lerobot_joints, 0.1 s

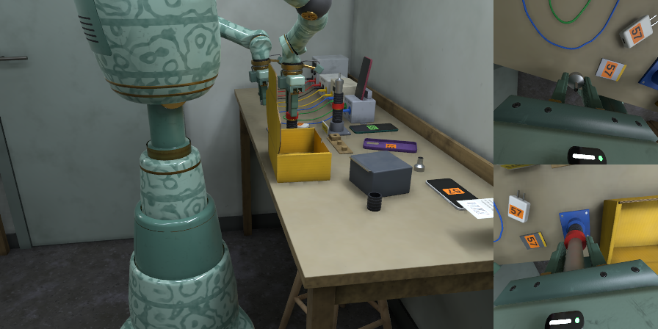R joints 64 8 -107 69 -130 73 68, 414 -32 936, 0 1 -100, -33 -94 0, 39. L joints 48 28 -78 68 -145 76 3, 464 202 911, 6 -2 -100, -32 -95 0, 28. Torso joints 551. Base. Camera -441 -1149 1346, 48 79 -39, 85 -53 -3
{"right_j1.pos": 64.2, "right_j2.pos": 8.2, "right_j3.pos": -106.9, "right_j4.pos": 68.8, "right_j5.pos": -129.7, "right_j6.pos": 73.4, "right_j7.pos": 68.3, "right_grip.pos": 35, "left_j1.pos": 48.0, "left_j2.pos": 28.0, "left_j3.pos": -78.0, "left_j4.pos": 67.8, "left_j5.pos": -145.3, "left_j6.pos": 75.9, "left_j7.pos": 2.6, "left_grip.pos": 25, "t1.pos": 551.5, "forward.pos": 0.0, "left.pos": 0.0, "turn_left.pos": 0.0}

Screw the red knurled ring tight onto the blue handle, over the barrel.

{"right_j1.pos": 61.0, "right_j2.pos": 8.9, "right_j3.pos": -101.7, "right_j4.pos": 68.1, "right_j5.pos": -134.7, "right_j6.pos": 76.1, "right_j7.pos": 95.0, "right_grip.pos": 30, "left_j1.pos": 48.1, "left_j2.pos": 27.9, "left_j3.pos": -78.0, "left_j4.pos": 67.4, "left_j5.pos": -145.1, "left_j6.pos": 75.8, "left_j7.pos": 2.4, "left_grip.pos": 16, "t1.pos": 551.4, "forward.pos": 0.0, "left.pos": -0.1, "turn_left.pos": 0.0}
